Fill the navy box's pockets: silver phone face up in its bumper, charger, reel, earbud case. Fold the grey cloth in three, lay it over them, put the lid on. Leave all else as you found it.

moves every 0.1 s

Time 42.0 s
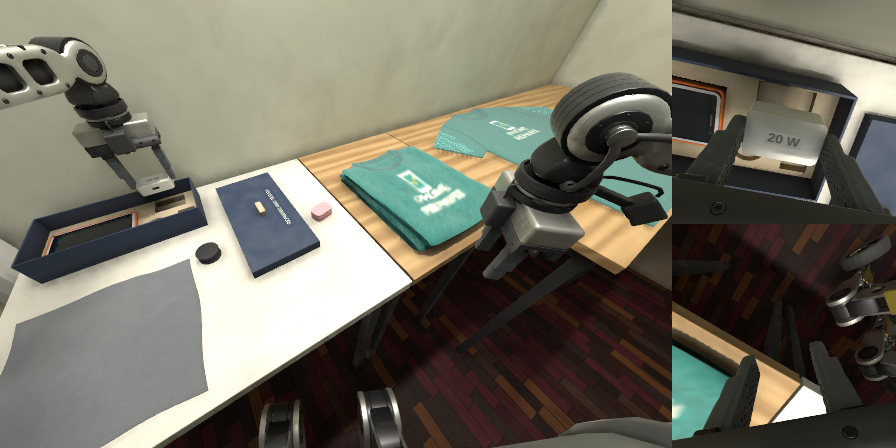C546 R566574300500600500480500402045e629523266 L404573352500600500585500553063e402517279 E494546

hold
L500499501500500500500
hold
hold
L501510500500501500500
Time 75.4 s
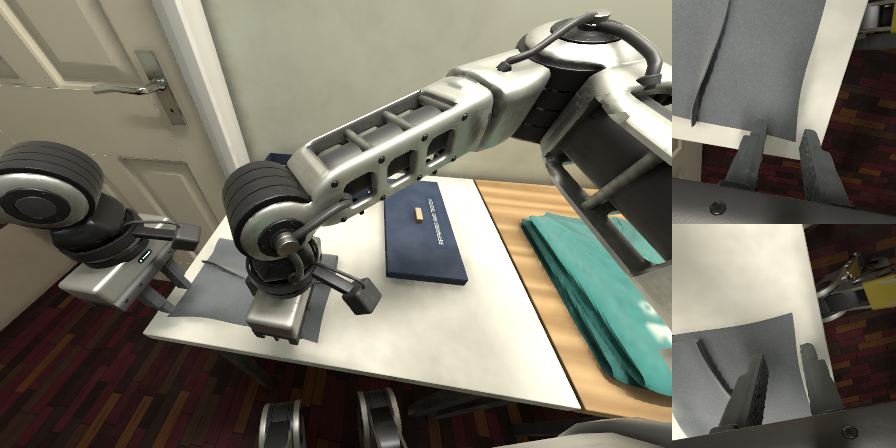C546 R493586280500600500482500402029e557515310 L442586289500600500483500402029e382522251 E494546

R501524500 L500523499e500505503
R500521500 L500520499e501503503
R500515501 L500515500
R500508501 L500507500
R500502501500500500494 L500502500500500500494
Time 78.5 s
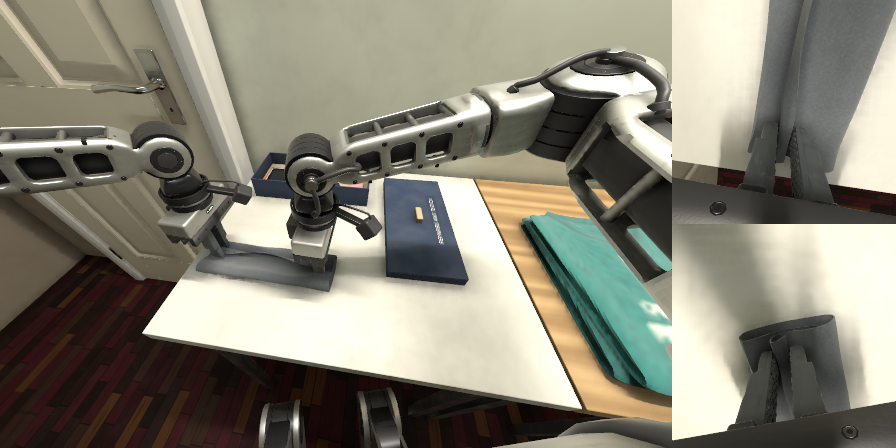C546 R499592309501600500483500402013e569521310 L447592318500600499482499402013e394522272 E494546

R500500500
hold
hold
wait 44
R500500501500500500507 L501500501500500500506
R502500509 L502500509
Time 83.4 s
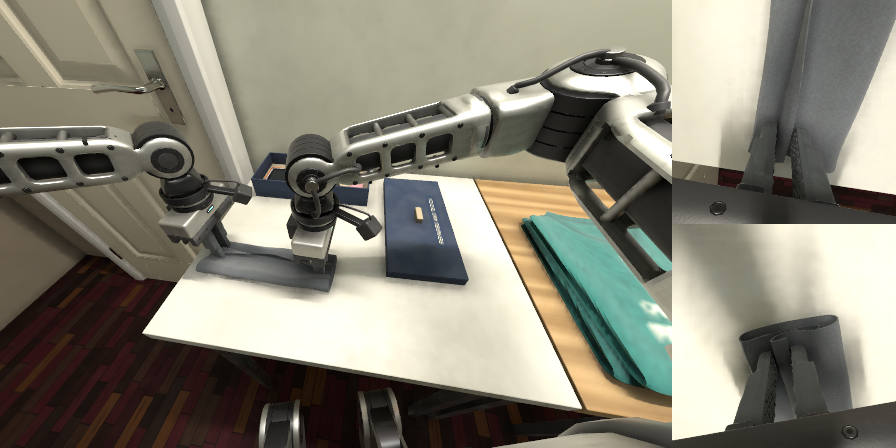C546 R499592309500600500483500402020e569521310 L448592318499600500482500402019e394522272 E494546

R503498517500500500504 L503498516500500500505
R503489517 L503490517
R502478513 L503479513
R501469507 L502469507
R501466502 L500466502e501485498
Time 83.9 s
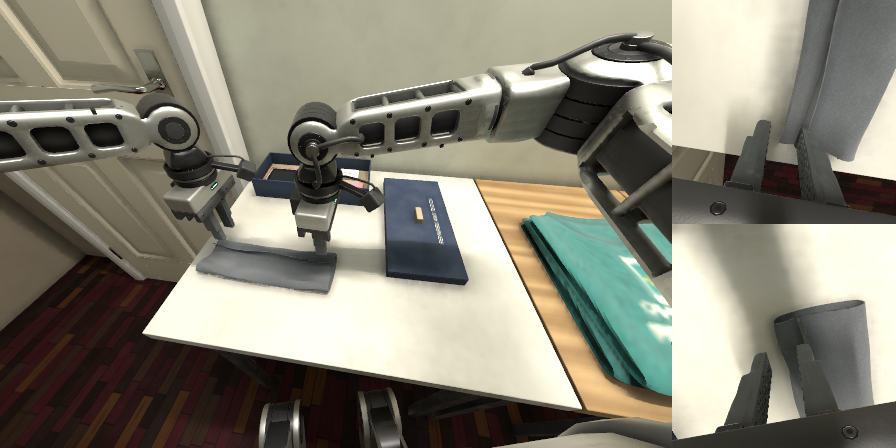C546 R500583316500600500483500402024e571517309 L449583325500600500482500402024e398519275 E494546

R500472500 L499472501e500486497
R500481500 L500481500e501489498
R500491500 L501491500e501497500
L500497500
hold
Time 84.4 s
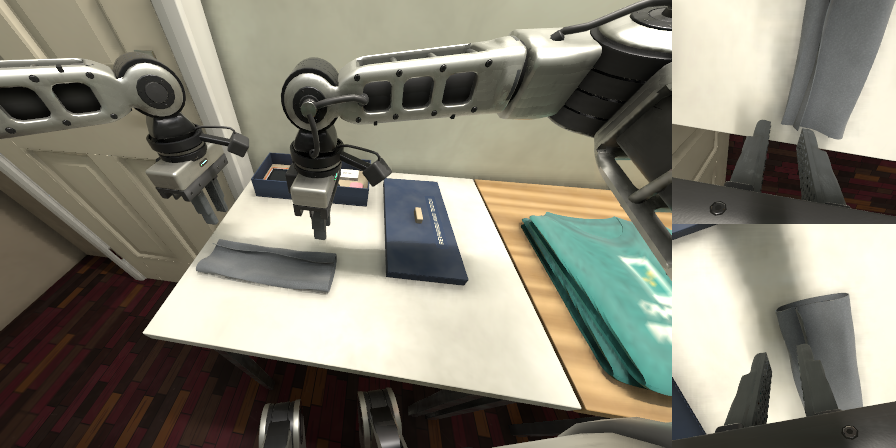C546 R500574316500600500483500402024e571513309 L449574325499600500482500402024e398515275 E494546

hold
B501500499
B510500491
B524500479
L501501502 B535499471
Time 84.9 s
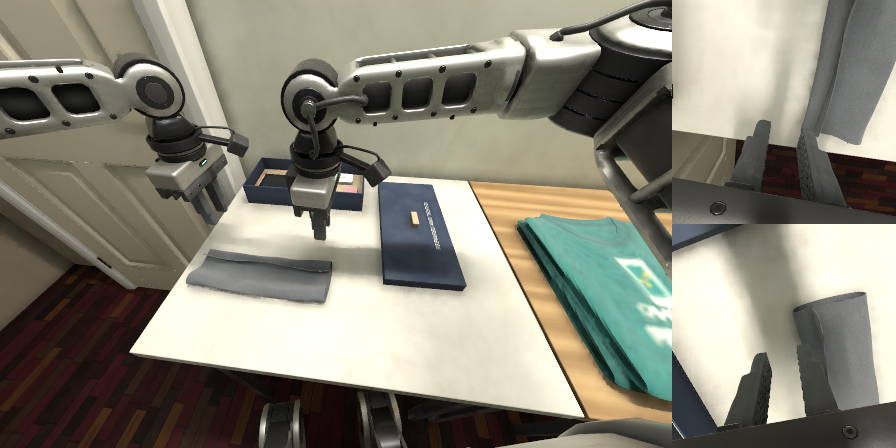C546 R500574316500600500483500402024e570513307 L449574325500600500482500402024e398515271 E494546

R501501502 L501501502 B535499471
B523499480
hold
R499499498 L499499498
hold
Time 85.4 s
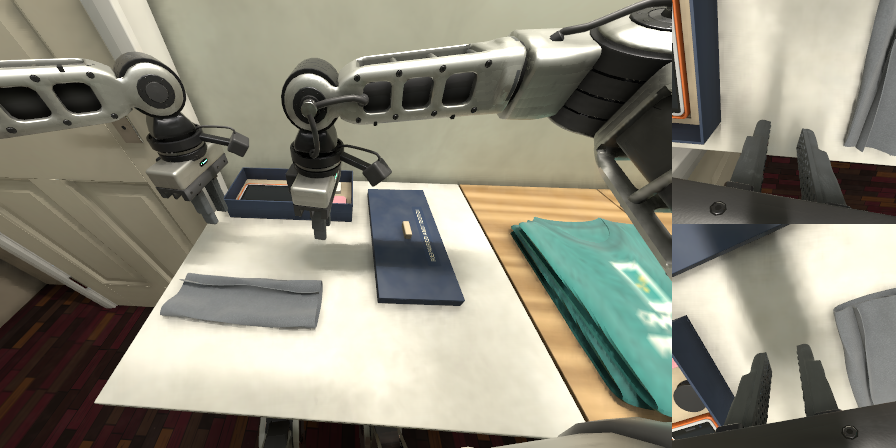C546 R500574316500600500483500402024e571513309 L449574325499600500482500402024e398515275 E494546

hold
hold
hold
R499500497500494500500 L499500496500494500500
R499500493500487500504 L497500492500487500503
R498500489500480500500 L495500488500480500500
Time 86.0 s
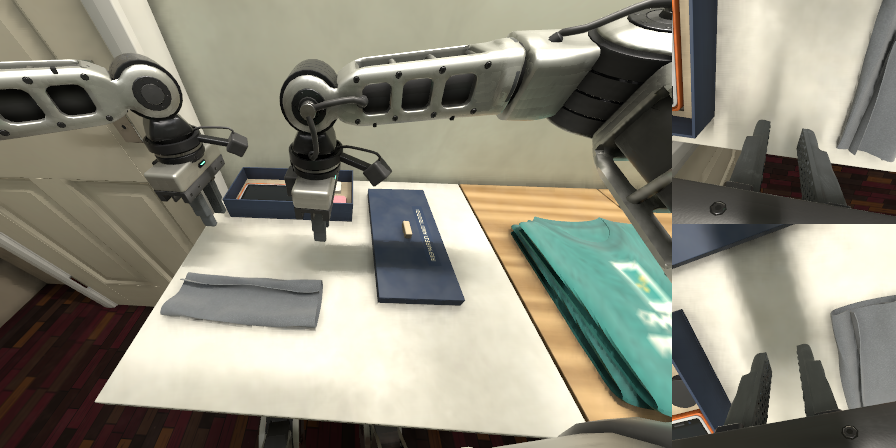C546 R500574315500600500489500401024e571513309 L448574324499600500489500401025e397515273 E494546

R498501487500475500506 L494501485500475500500
R498501486500473500500 L493501484500473500500
R498501486500472500500 L493501483500472500505e490498487
R498501486500472500500 L494501483500472500500e491497487
R497501485500472500505 L494501483500472500500e491498487
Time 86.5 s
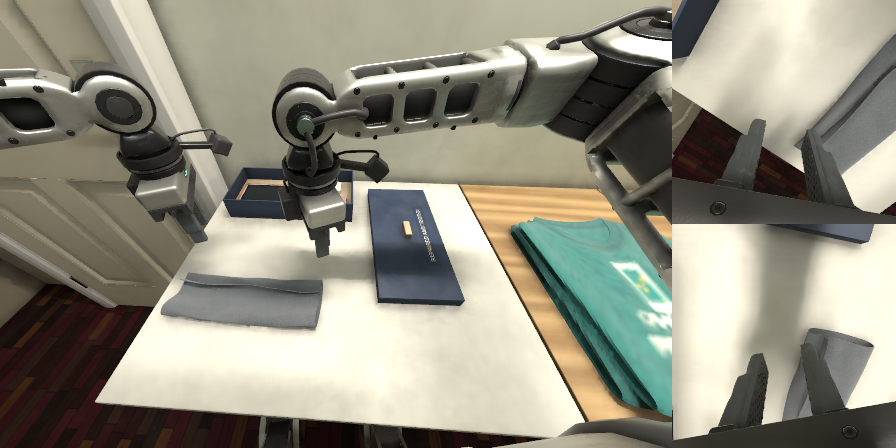C546 R499575308500600500537500407030e570515309 L445575316500600500537500407032e391515267 E494546

R497501485499472500500 L493501483500472500500
R498501486499472500500 L493500483500472500504
R498501486500472500500 L494501483499472500500
R497501485500472500505 L494501483499472500503
R497501485500472500500 L493501483500472500500
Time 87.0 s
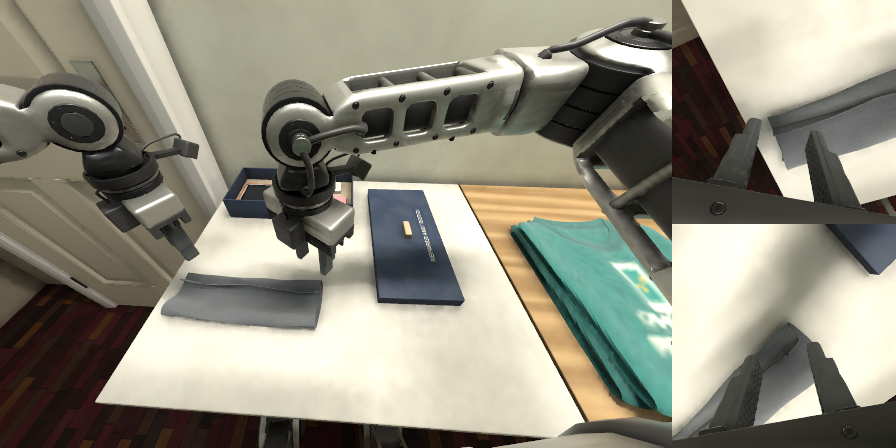C546 R497576299500600500583500444040e568516310 L441575305500600500582500443039e386516259 E494546

R498500486500473500500 L493501484500472500500
R498500487500474500500 L494501484500473499500e493499484
R498501487500476500500 L494501486500476499500e494499485
R499501490500482500500 L496500489500482500500
R499500494499489500503 L497500493499488500503
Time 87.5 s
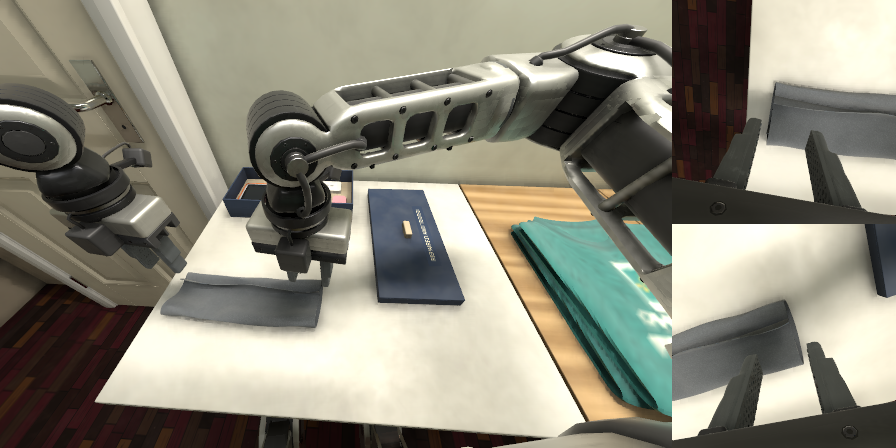C546 R496576293500600501599500484040e566517310 L438576298500600500599500484039e383516251 E494546

R499500497499495500500 L499500497499494500500
hold
hold
L500500500
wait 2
R500509500500500501500e501501500 L500509498500500499500
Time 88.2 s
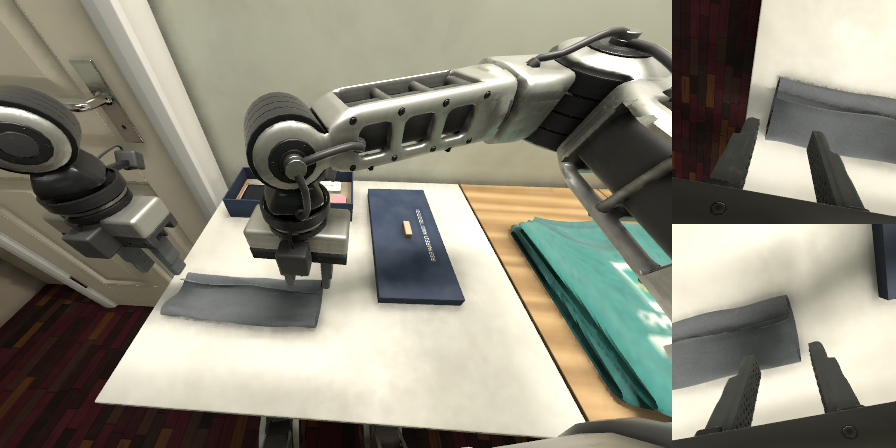C546 R496576291500600500600500491043e565518310 L438576297500600500600500492042e382516251 E494546

R500519500501500503500 L499519497500500498500
R500526499501500503500 L499527497500501497500
R500530498500500503500 L499530497500501497500
R500528499500500503500 L499527497500500498500
R500522500 L500522498
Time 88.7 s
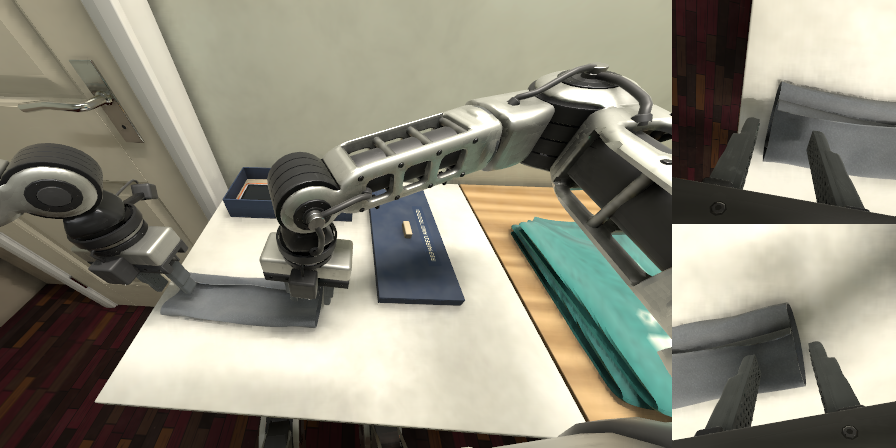C546 R496588291495600500600505491043e567525311 L437588295504600499599496491042e381522249 E494546

R500516500 L500516500
R500512500 L500512500
R500507500 L500507500
R499502500500500500491 L500502500501500499491
R498502500 L501502500500500499500
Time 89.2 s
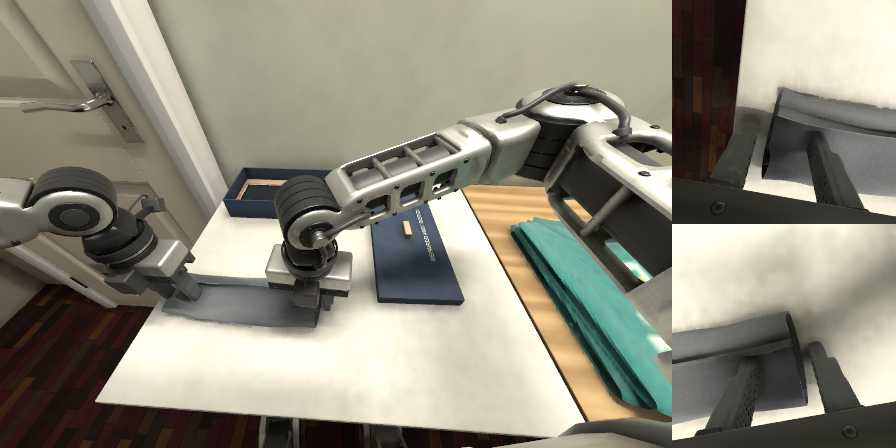C546 R496594291495600501599505491039e567528311 L437594295505600500599495491041e381524249 E494546

R496502500500500501486 L503502500499500499484
R496502500500500502500 L504502500499500498500
R496502500500500502490 L503502500500500498490
R496502500500500502500 L504502499500500498500
R497502501500500501492 L503502499500500499492
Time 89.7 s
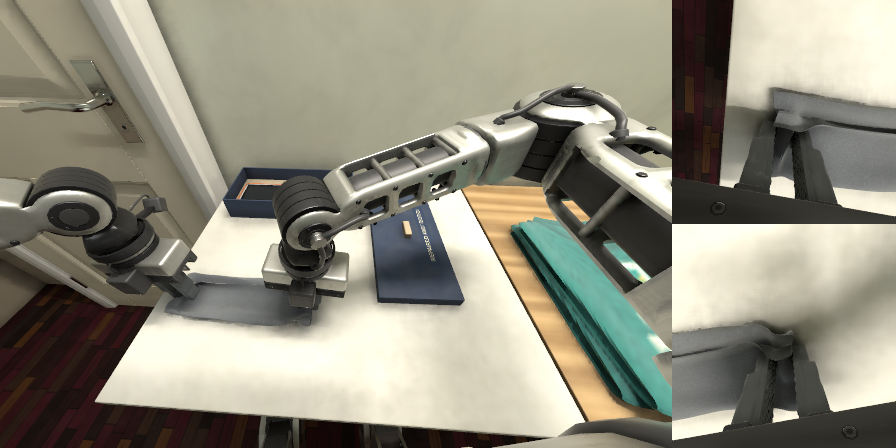C546 R494594291491600501599509492017e567528311 L439594295508600500599492491016e381524249 E494546

R496502501 L504502499
R496502500500500500495 L504502499499500500495
R496502500500500500495 L505502499499500500495
R496502501 L504501499500500500495
L502501499500500499495
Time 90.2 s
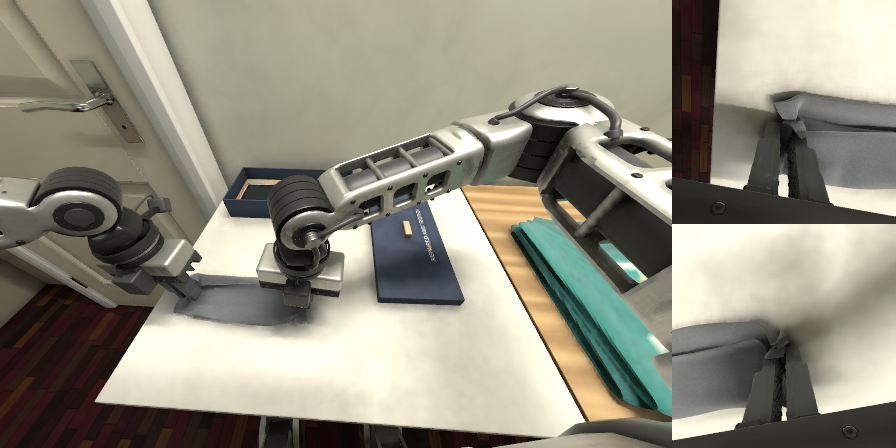C546 R491594291490600501599510492006e565528311 L441594295509600500599491491008e381524251 E494546

L501502500
hold
hold
hold
R500493499499500498500 L500493500500500502500
R500484499499500496500 L500483500500500504500e503488504
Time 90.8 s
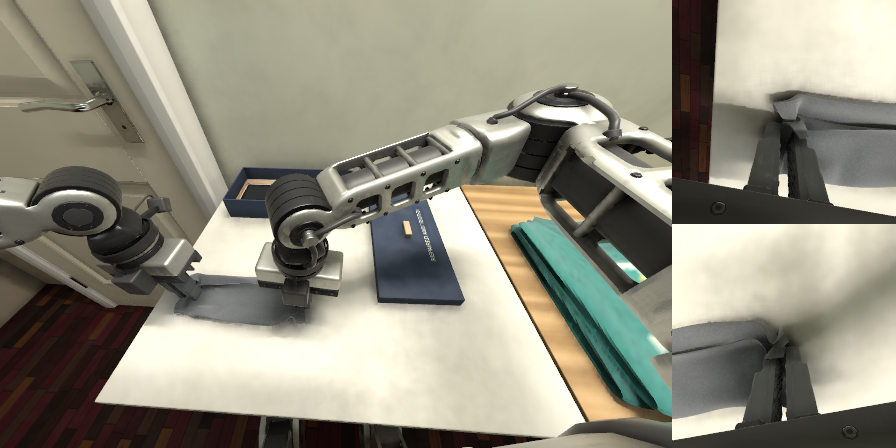C546 R491594291491600501599509492006e565528311 L442594295509600499599491491008e382524251 E494546

R500477500500500495500 L500476500501500505500e503487504
R500475500500500495500 L500475499500500505500e503489504
R500479500499500496500 L500480500500500504500
R500485500499500497500 L501485500500500503500
R500491500 L500491500500500502500
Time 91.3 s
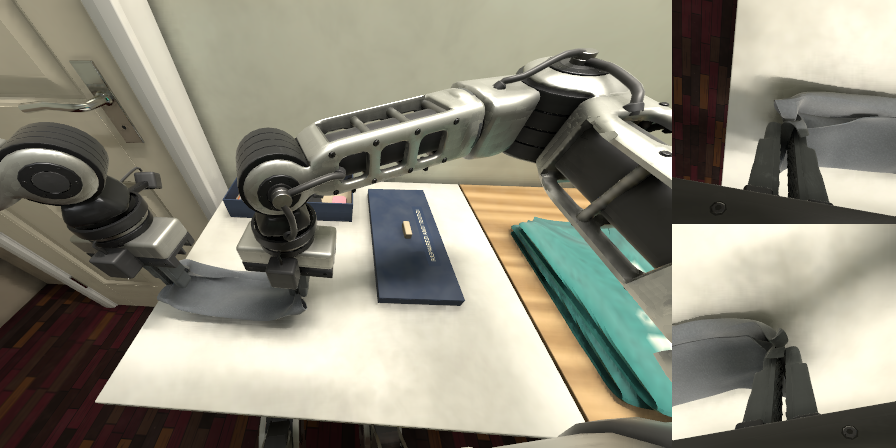C546 R491583291499600500600501492005e561521311 L442583294501600500600499491008e383518253 E494546

R500497500500500499500
hold
hold
R500488500 L501488500
R500476501 L501476501
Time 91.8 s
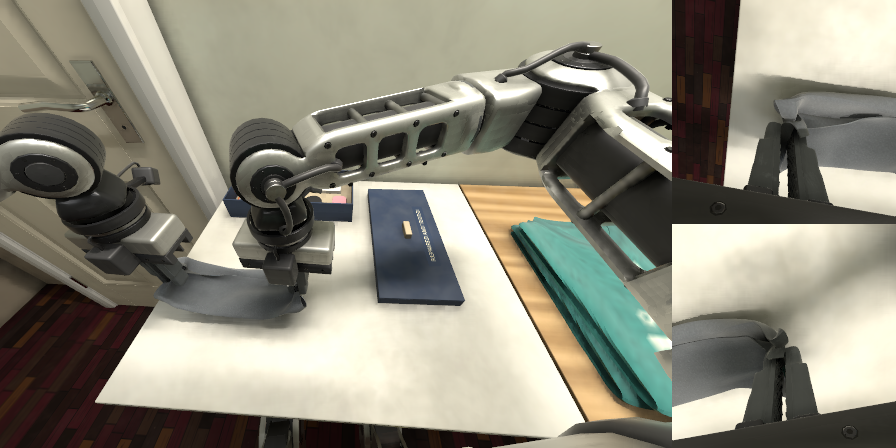C546 R491579291500600500600500492005e561519310 L442579294500600500600500491008e383517253 E494546

R502468506 L501468506
R503468514 L502468513
R506479527 L505479526e512485517
R508492537 L508491537
R509498543 L509498543
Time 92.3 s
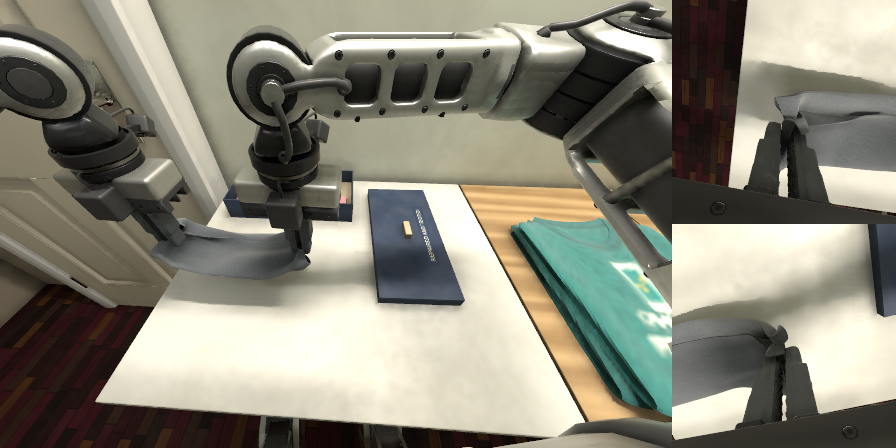C546 R494566302500600500600500491005e565514309 L444566305500600500600500491008e388511260 E494546

R509500544 L509500543501499500500
R509501544501499500500 L509501543
R509501543 L509501543
R510501543 L508501543e525498526
R509501544 L508501543e528498526
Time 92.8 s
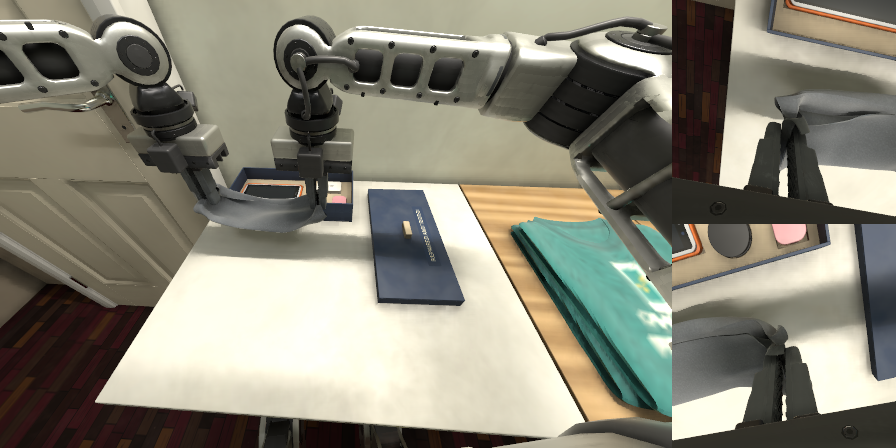C546 R499566326500600500600500492005e569517310 L449566329500600500600500492008e401510275 E494546

R509500544 L508501544
R509500543 L508501543
R509501543 L508501543501499500500
R508502542501499500500 L509503542
R508507538 L508508538
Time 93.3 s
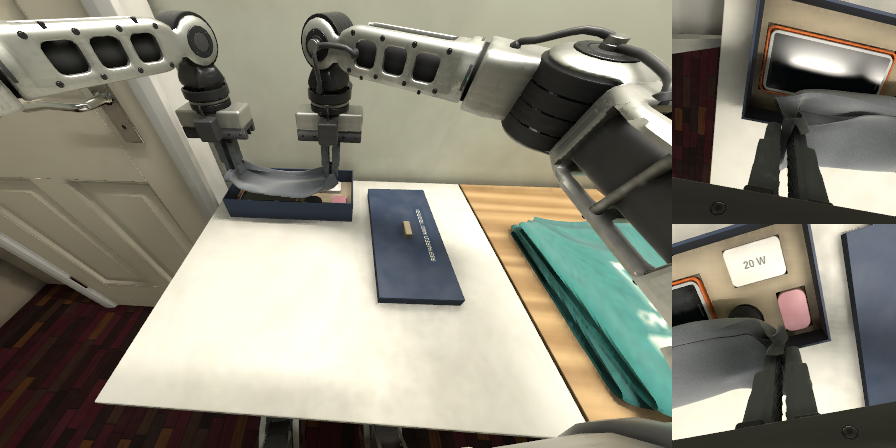C546 R503567348500600500600500492005e563519310 L453566350500600500600500493008e419512289 E494546

R506513532 L506513532
R503520520 L503520520
R501525508 L500526508e508511506
R500527501 L499528502
R500526500500500500500 L500526501
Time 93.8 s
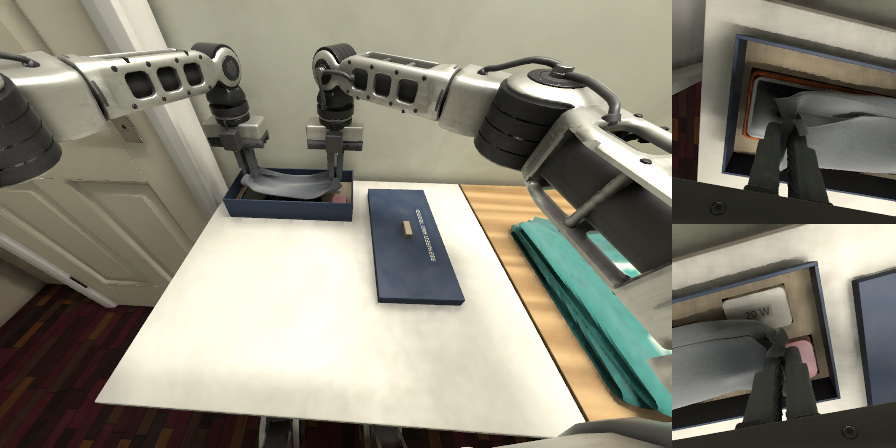C546 R505576360500600500600500493005e559525311 L455576362500600500600500493008e429519294 E494546

R500523500 L499524500
R499519500500500500510 L499519500500500500510
R499510499 L500510500500500500507
R500503500 L500503500
hold
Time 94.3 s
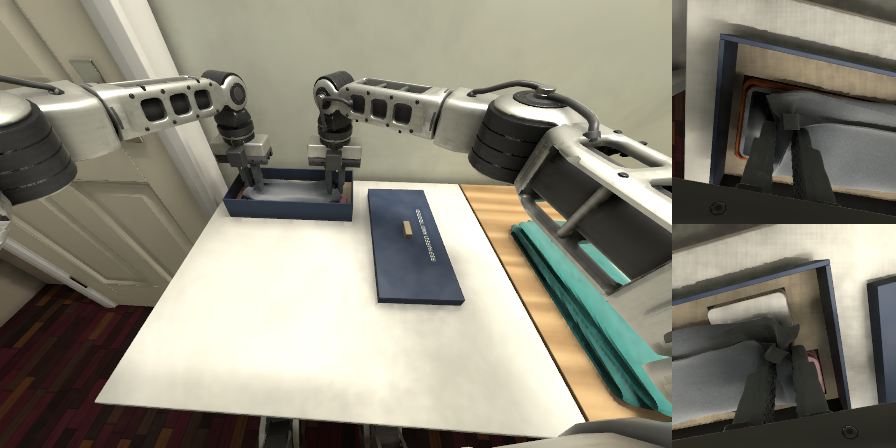C546 R505586360500600500600500493015e559529311 L455586362500600500600500493015e428524295 E494546

L500500500
hold
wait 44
R501500500500500500506 L499500500500500500512
R503500500 L496500500
R505500499500500500506 L493500500500500500520
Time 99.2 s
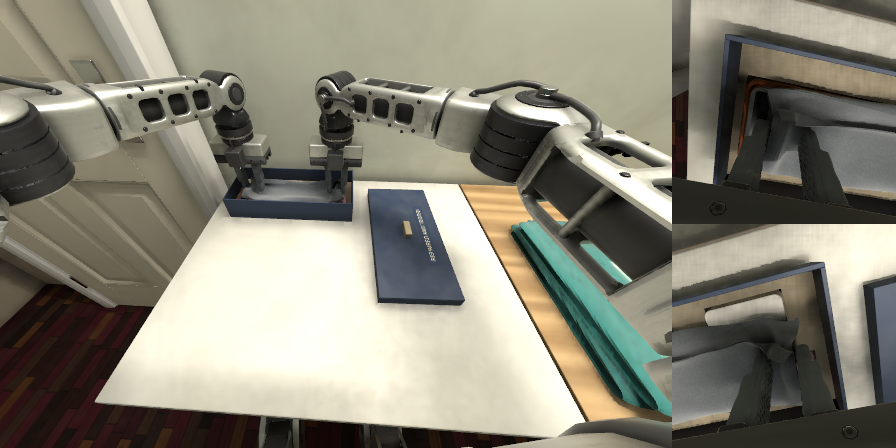C546 R506586360500600500600500493027e559529311 L454586362500600501600500493038e428524295 E494546

R506500499 L491500501
R505500500 L492500501
R503500500 L495500500
R501499500500500500503 L498499500500500500503
R500494500 L501494500
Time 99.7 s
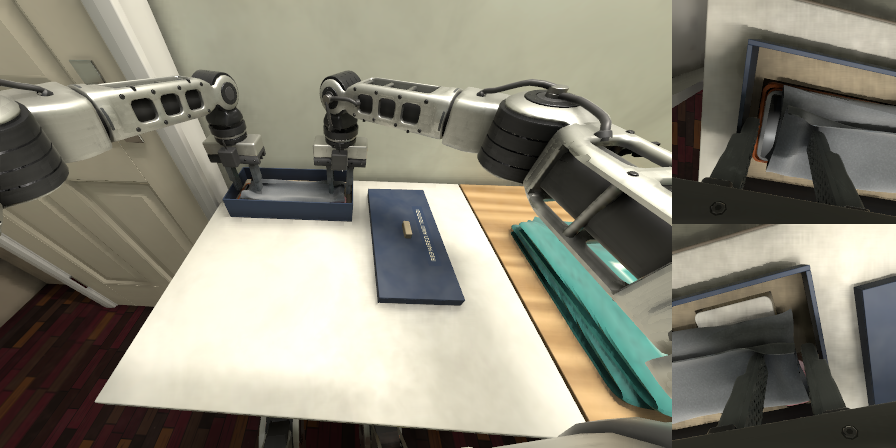C546 R508586360500600500600500493031e562528311 L451586362500600501600500493042e426524294 E494546

R498488500500500500520 L502488500500500500508
R494481500 L503481499
R493475501500500500505 L501474500500499501505
R493473500 L503473500e506484500
R495478500 L503478500
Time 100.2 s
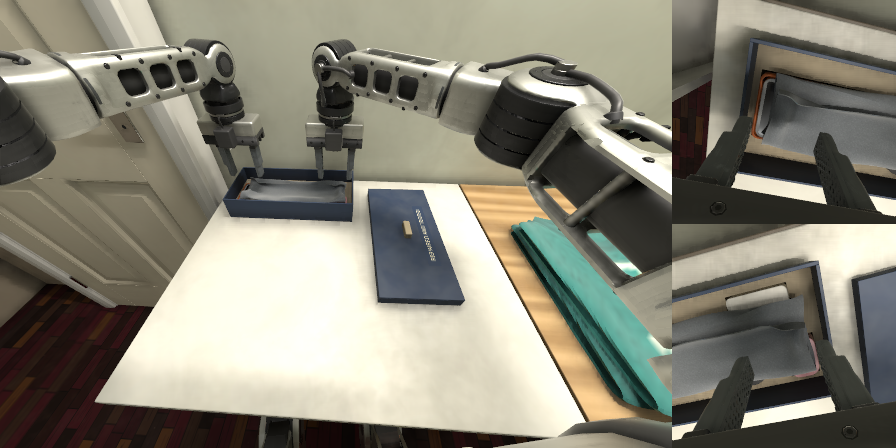C546 R505575360500600500600501494055e558523311 L453575362500600501600500493054e428518294 E494546

R498487500 L501487500
hold
hold
hold
hold
L501500491
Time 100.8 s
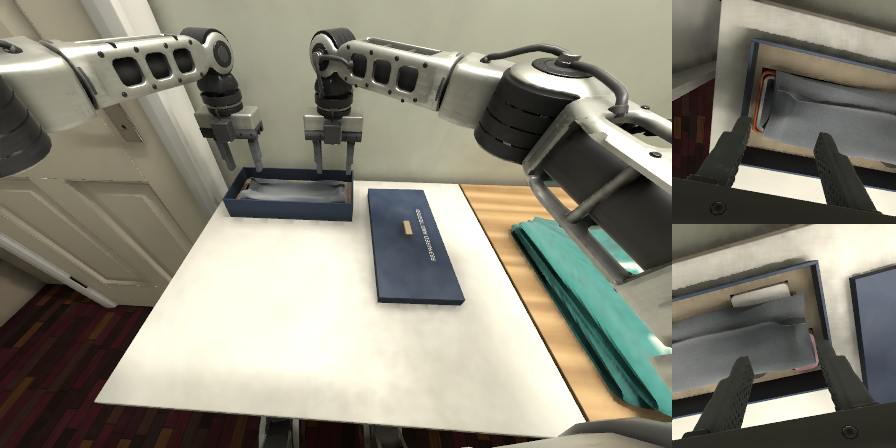C546 R505572360500600500600500494055e558522311 L453572362500600500600500493054e428516294 E494546

L502500482
R500500500 L502500473
L504500466
L504500465
L503500469e479492486
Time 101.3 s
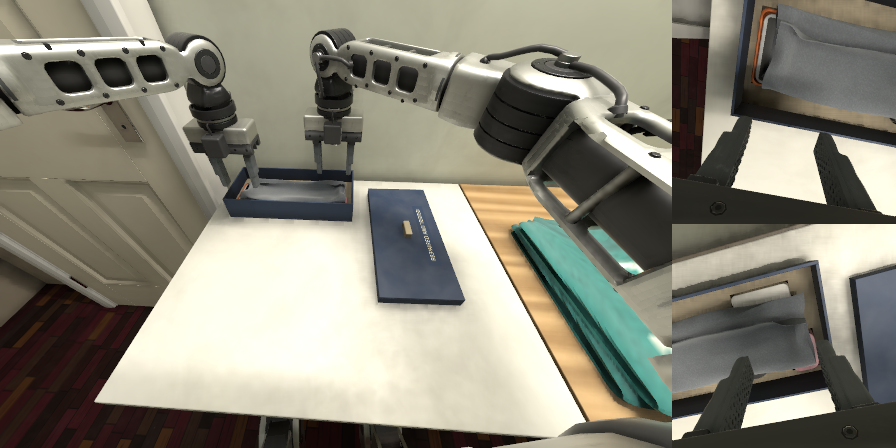C546 R505572360500600500600500494055e558522311 L455572345500600501600500493054e414514287 E494546

L502500476
L501500484
L501500492
hold
hold
hold
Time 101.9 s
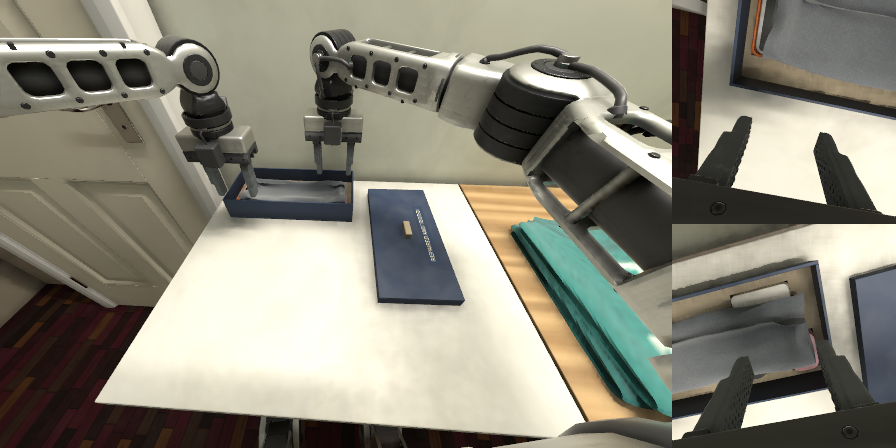C546 R505572360500600500600500494055e558522311 L456572339500600501600500494054e410512284 E494546

B498500495
B493500483
B487500470
R502499499 B486500467
L501500500 B491500477
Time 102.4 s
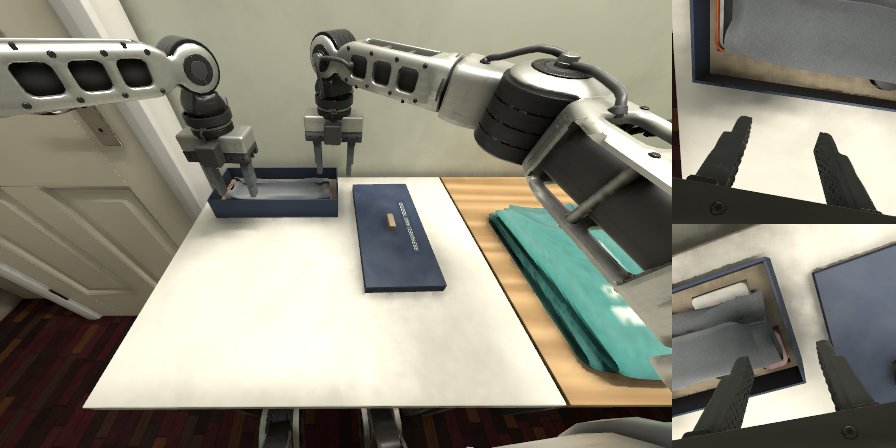C546 R505572360500600500600500493055e558522311 L456572340500600500600500493054e410512284 E494546

R498500501 L499501501 B497501496
R498501501 B499501515
B498500532
R499500499 L499499499 B497499546
B496499557
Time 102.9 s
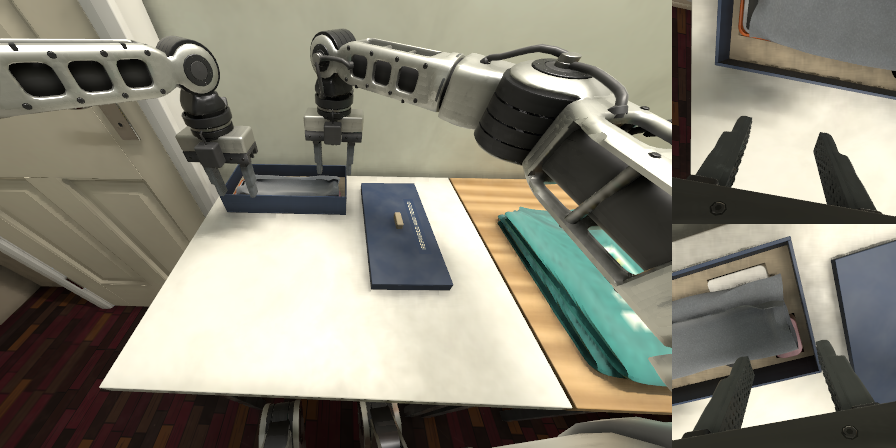C546 R504572360499600500600501494055e557522311 L455572340500600500600500493054e409512284 E494546

B495500564
R499500500 B494500568
L500500499 B494500568
B495500564
B496500555
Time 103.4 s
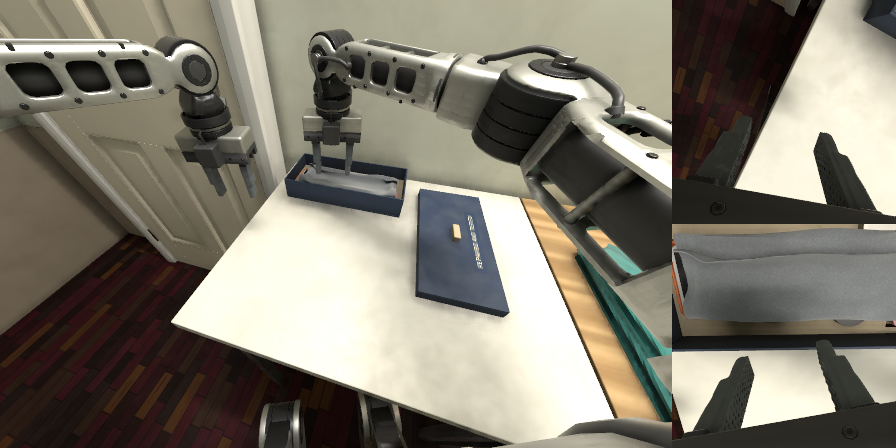C546 R504572360500600500600500494055e557522311 L455572339500600501600500493054e409512283 E494546

B496500544
B497500530
R502499500 L501500500 B499500515
L502500501
hold
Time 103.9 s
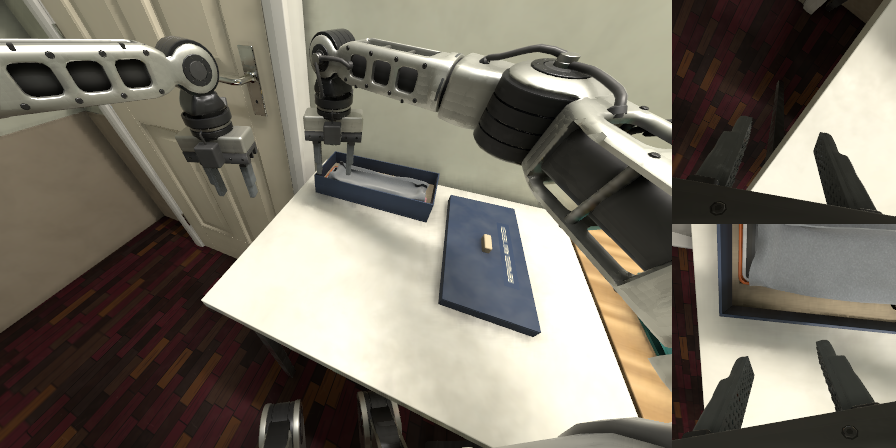C546 R505572360500600500600500493055e558522311 L455572339500600501600500493054e410512284 E494546

R500500500
hold
hold
R510499495500501500500
R521498489500503500495
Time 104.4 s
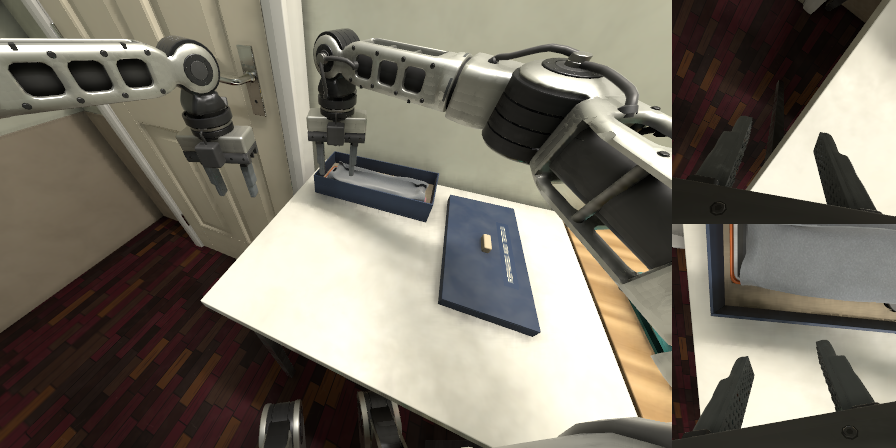C546 R508572358500600500600500492055e560522311 L456572339500600500600500493054e410512284 E494546

R533496484500504500500
R540495479500504500495
R544495477499505500500
R545495476499505500497
R545495476499505500500
